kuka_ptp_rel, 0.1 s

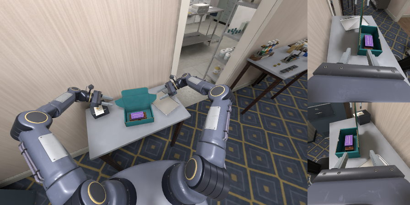R joints 30 66 31 53 9 75 73, 620 -181 165, 0 85 -53, 100 -1 0, 68. L joints 28 65 26 52 13 75 71, 621 184 166, 0 -85 -53, -100 -1 0, 50. Torso joints 577. Base. Head -12 50. Camera 50 -15 786, 62 -13 -77, -20 -98 0

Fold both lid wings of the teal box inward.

R: PTP_REL {A1 -0.25, A2 0.28, A3 -0.06, A4 0.14, A5 0.01, A6 -0.48, A7 0.01}
L: PTP_REL {A1 -0.23, A2 0.33, A3 -0.06, A4 0.12, A5 0.04, A6 -0.47, A7 -0.03}
